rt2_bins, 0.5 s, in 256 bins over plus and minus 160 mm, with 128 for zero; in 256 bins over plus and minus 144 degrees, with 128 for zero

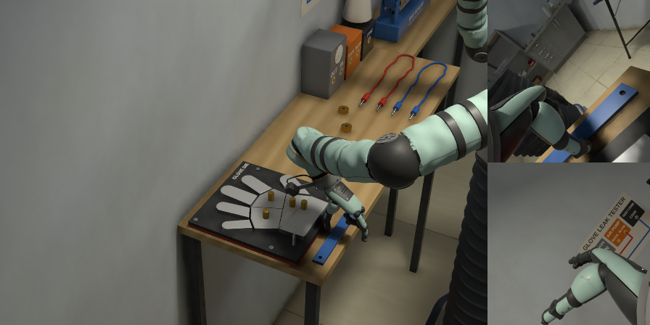R 480 -73 481, 59 79 17, 81 -59 -5, 81, tips 13 -10 103, 18 89 104, 3 89 105. L 358 348 21, -1 -1 -100, 100 0 -1, 48, tips 13 2 103, 13 -81 104, 6 -37 62. Base. Camera -44 1471 1096, 40 -69 -60, -87 -49 -2

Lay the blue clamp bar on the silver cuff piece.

0 128 128 128 128 128 128 0 128 128 128 128 128 128 128 128 128 118 128 121 128 128 128 104 128 128 128 128 128 128 128 128 128 128 128 128
